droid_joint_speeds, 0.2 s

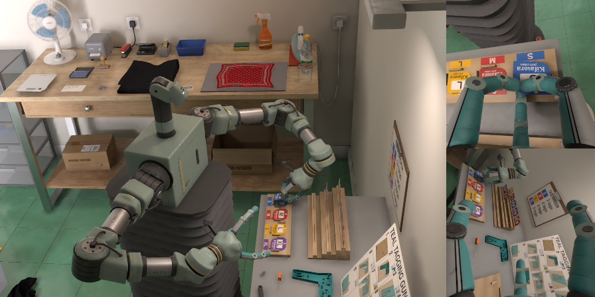R joints -24 100 11 124 -6 39 132, 403 -220 278, 31 93 -20, 89 -21 40, 142, tips 0 -82 147, 71 41 147, -71 41 147. L joints 75 50 -90 96 154 -114 30, 362 239 46, -58 -27 -77, -58 80 15, 1, tips 0 9 132, 9 -4 133, -6 -2 146. Torso joints 352. Base. Camera 875 -1336 1383, -36 75 -55, 92 38 -8

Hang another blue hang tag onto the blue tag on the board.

[0.00, 0.00, 0.00, 0.00, 0.00, 0.00, 0.00, 0.00, 0.000, 0.000, 0.000, 0.000, 0.000, 0.000, 0.000, 0.000, 0.000, -0.01, 0.01, 0.02, 0.00, -0.02, 0.02, -0.02, 1.00, 0.000, 0.000, 0.000, 0.000, 0.000, 0.000, 0.000, 0.000, 0.000, 0.000, 0.000, 0.000, 0.00]
